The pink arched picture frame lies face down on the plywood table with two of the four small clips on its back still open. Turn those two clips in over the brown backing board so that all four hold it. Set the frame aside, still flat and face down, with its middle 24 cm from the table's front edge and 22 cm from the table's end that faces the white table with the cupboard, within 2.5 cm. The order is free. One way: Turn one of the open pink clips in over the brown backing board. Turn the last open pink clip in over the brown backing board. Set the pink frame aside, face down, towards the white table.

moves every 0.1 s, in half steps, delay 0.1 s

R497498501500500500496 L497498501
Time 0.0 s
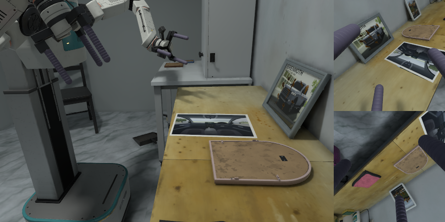C521 R451528399543590499503500600116e351534382 L516534518560514421420505440116e451467643

R510502489495502504500e504476484
R528508468491508509492e509440466
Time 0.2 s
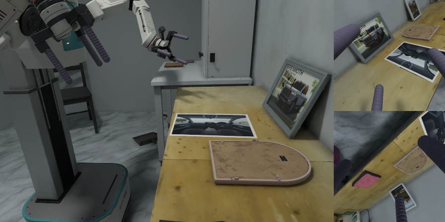C521 R451528398543590498503501600112e351534382 L516534518560514421420505440116e451466643

R547516450484512514500e524414454
R560520439480514517500
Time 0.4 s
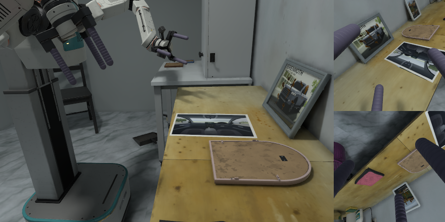C521 R456530394539592493507505600106e352528378 L516534518560514421420505440116e451466642

R561518435479516518494
R555514439480514517500
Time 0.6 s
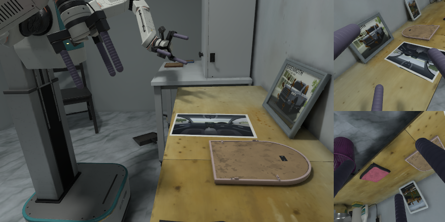C521 R463532387531594484511514598101e357518373 L516534518560514421420505440116e451466642

R552512444481512515495 L498498504
R548512448482512513500
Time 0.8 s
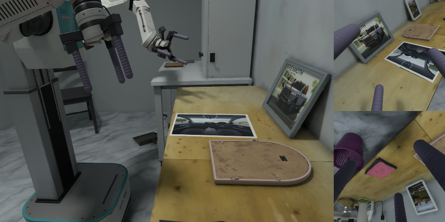C521 R469534380524594475515522596096e363508369 L516534517560514421420505440116e451466642

R542510450483512511500
R541510452485512512493
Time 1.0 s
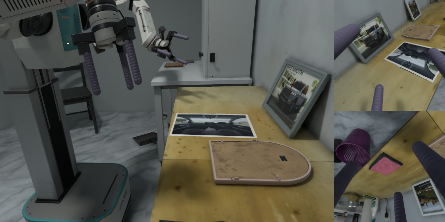C521 R474536374517593468518529594095e369497367 L516534518560514421420505440116e451467643

R545512454485512512500e570396505
R548516455485512510500e581412513
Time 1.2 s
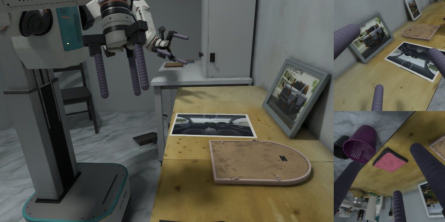C521 R480538368509591461521537590088e380480367 L516534518560514421420505440116e451466643

R550518456487514511492e589428520
R555520456490516511500
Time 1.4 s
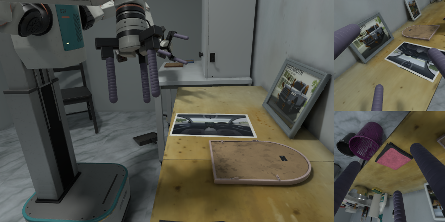C521 R485540364504590457523541588083e384475368 L516534518560514421420505440116e451466643

R561526458490518511500
R565530462491520509491
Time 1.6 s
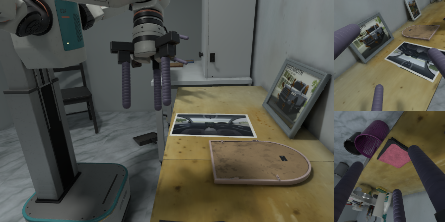C521 R491543359497588454527545585080e395469371 L516534518560514421420505440116e451466643

R567534467494522506500
R564536473498522504490
